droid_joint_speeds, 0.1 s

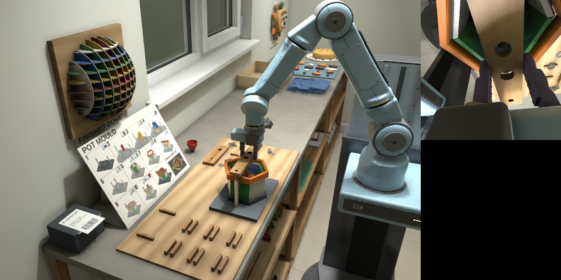R joints 75 27 2 121 -11 38 -80, 186 -400 166, 0 0 -100, -1 -100 0, 35. Torso joints 535. Base. Camera 1232 -65 784, -80 -38 -45, -42 91 -2

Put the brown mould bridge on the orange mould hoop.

[-0.02, 0.10, -0.01, 0.02, 0.03, -0.13, 0.05, 0.64, 0.000, 0.000, 0.000, 0.00]
